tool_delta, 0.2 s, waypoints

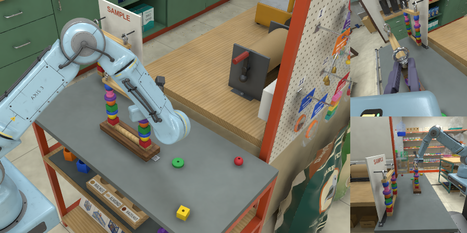R -80 722 933, -43 18 89, 90 0 43, 15. Camera 963, 1 65 76, 100 -2 0

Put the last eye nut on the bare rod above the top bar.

R500500499500501500485
